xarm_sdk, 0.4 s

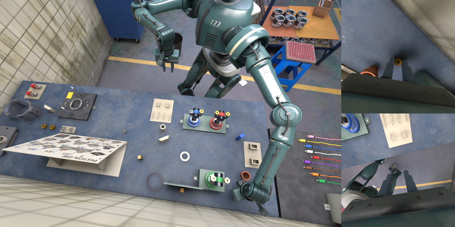R 352 34 1041, 0 1 -100, 82 -57 0, 32. L 320 714 844, -2 1 -100, 99 -14 -2, 22. Base. Camera 570 552 1697, -15 -38 -91, -89 45 -4
right.set_servo_cartesian([351.7, 33.9, 1040.9, -180.0, -0.4, 55.4])
right.set_gripper_position(245)
left.set_servo_cartesian([319.8, 714.3, 843.5, -179.0, -0.1, 81.7])
left.set_gripper_position(167)
base.move(0.0, 0.0, 0.0)

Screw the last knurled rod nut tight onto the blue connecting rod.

right.set_servo_cartesian([351.7, 33.8, 1040.8, -180.0, -0.4, 55.4])
left.set_servo_cartesian([318.7, 712.1, 854.0, -179.0, -0.1, 82.0])
left.set_gripper_position(110)
base.move(0.1, 0.0, 0.0)
